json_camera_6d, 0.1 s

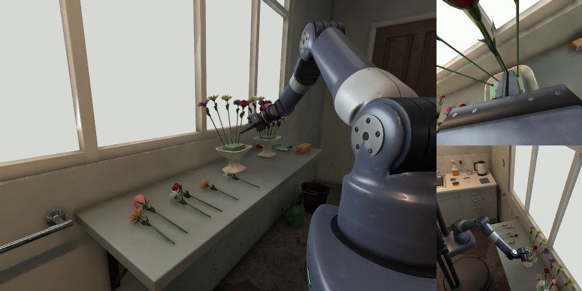R 111 -69 995, -74 42 52, 60 7 80, 3. Base. Camera 324, 0 -98 -21
{"arm": {"position": [0.111, -0.069, 0.995], "rotation": [-0.303, -0.904, 0.300, 0.596, 0.066, 0.800], "gripper": 0.003}, "base": [0.000, 0.000, 0.000]}

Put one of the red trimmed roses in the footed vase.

{"arm": {"position": [0.109, -0.055, 0.995], "rotation": [-0.300, -0.902, 0.311, 0.595, 0.079, 0.800], "gripper": 0.005}, "base": [0.000, 0.000, 0.000]}
